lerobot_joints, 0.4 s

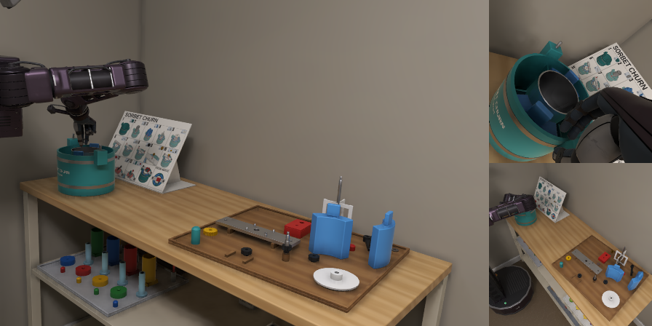R joints 98 15 -108 128 43 -62 81, 374 109 211, 7 2 -100, 67 74 6, 17, tips 13 24 104, 20 54 105, 6 54 105, -8 34 55, -18 33 50. Torso joints 739. Base. Camera -348 -1447 547, 68 70 -22, 72 -69 7
{"j1.pos": 98.0, "j2.pos": 15.1, "j3.pos": -108.3, "j4.pos": 128.2, "j5.pos": 43.3, "j6.pos": -62.2, "j7.pos": 81.2, "grip.pos": 21, "thumb_x.pos": 12.8, "thumb_y.pos": 24.4, "thumb_z.pos": 104.0, "index_x.pos": 19.6, "index_y.pos": 54.2, "index_z.pos": 105.0, "middle_x.pos": 5.5, "middle_y.pos": 53.9, "middle_z.pos": 105.4, "ring_x.pos": -8.1, "ring_y.pos": 33.8, "ring_z.pos": 55.3, "little_x.pos": -17.6, "little_y.pos": 32.6, "little_z.pos": 49.8, "t1.pos": 738.8, "forward.pos": 0.0, "left.pos": 0.0, "turn_left.pos": 0.0}

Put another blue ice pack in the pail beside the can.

{"j1.pos": 98.0, "j2.pos": 15.3, "j3.pos": -108.3, "j4.pos": 128.3, "j5.pos": 43.2, "j6.pos": -62.1, "j7.pos": 81.2, "grip.pos": 20, "thumb_x.pos": 13.0, "thumb_y.pos": 25.0, "thumb_z.pos": 104.2, "index_x.pos": 19.7, "index_y.pos": 53.4, "index_z.pos": 105.0, "middle_x.pos": 5.6, "middle_y.pos": 53.8, "middle_z.pos": 105.5, "ring_x.pos": -8.2, "ring_y.pos": 33.8, "ring_z.pos": 54.7, "little_x.pos": -17.4, "little_y.pos": 32.5, "little_z.pos": 49.8, "t1.pos": 738.8, "forward.pos": 1.2, "left.pos": -97.8, "turn_left.pos": 3.5}
